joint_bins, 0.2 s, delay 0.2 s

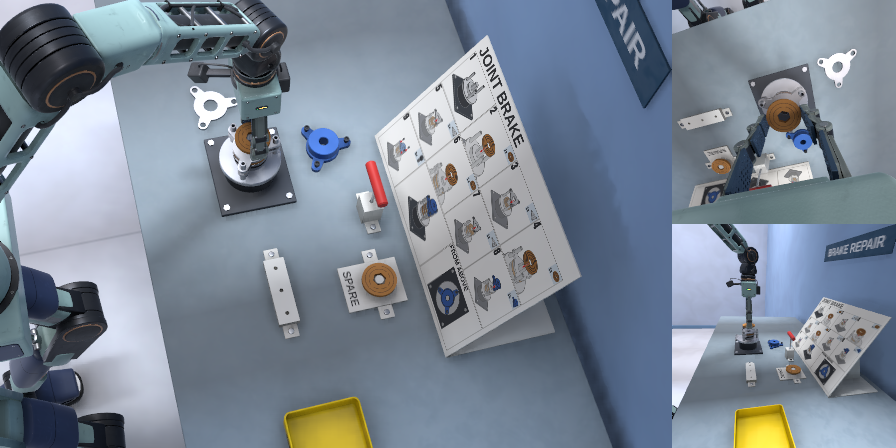R joints -8 28 16 102 -10 50 28, 490 171 958, 1 1 -100, -1 100 1, 56. Torso joints 353. Base. Camera 278 -641 2384, 19 39 -90, 96 -25 9

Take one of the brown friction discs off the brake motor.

138 140 125 110 127 135 113 83 128 128 128 128
